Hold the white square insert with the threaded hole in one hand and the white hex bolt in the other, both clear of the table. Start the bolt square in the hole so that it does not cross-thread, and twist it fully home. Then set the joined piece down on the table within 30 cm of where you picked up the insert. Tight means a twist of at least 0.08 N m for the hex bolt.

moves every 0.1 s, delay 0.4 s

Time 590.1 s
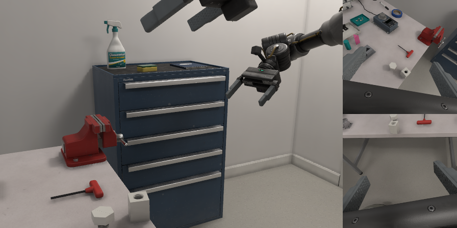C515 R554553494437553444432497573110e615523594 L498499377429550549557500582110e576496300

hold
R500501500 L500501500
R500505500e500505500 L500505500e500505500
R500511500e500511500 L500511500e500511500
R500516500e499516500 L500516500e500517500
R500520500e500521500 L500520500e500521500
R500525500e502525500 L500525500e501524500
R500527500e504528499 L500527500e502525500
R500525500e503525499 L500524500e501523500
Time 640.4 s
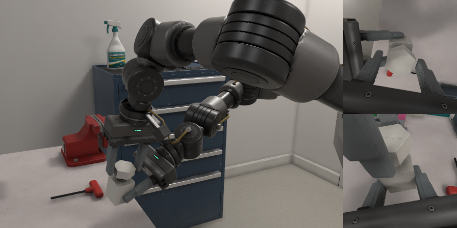C515 R468591420424539449437473573043e556544505 L472577418477596516417489446057e527504360

L501499500499504501496
L501500500495522504500
L500500500490542507500
L500500500487552508500
L500499500487554509500
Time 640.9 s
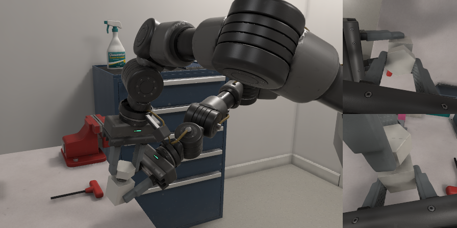C515 R468591420424539449437473573043e556544504 L472577418477596516416489446044e527504360

L500500500487554509500
L500500500487554509500
L500500500487554509500e503493503
L500500500487555509500
L501500500487554509500
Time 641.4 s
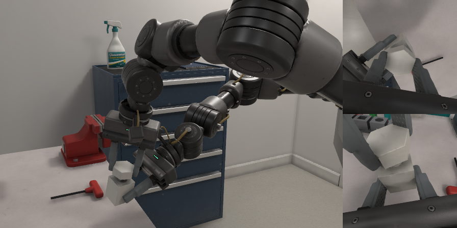C515 R468591420424540449437473573043e556544504 L472577418478596516407474527043e529499362

L501500500487554509500e504492504
L500499500487554509500e501498501
L500500500488553509500
L500500500487554509500e500500500
L500500500487554509500
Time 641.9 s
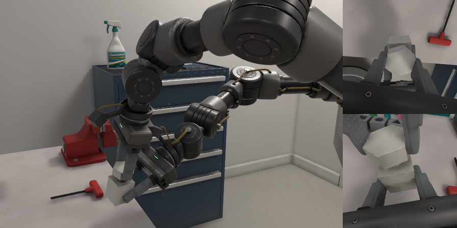C515 R468591420424539449437473573043e556544505 L472577418477596516480480596043e531494364

L500500500487554509500e500501500
L500499500487554509500e500500500
L500500500487554509500e499502499
L500500500487554509500
L500500500487554509500e500501499
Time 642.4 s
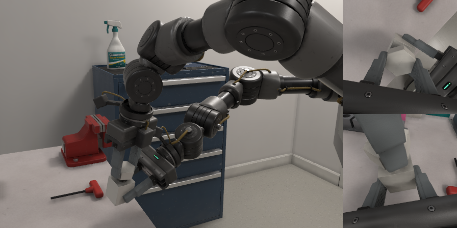C515 R468591420424539449437473573043e556544505 L472577418477596516565503576043e531494364

L500499500488550508500
L500500500493532505500
hold
hold
hold
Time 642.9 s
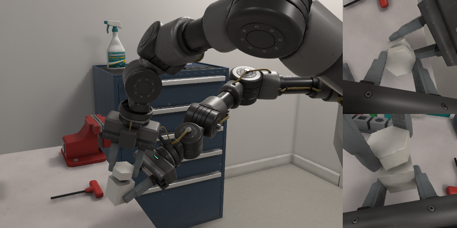C515 R468591420423539449437473573043e556544505 L472577418477596516595525483043e531494364

hold
L500500500500500500514
hold
hold
hold
L501499500501496500500
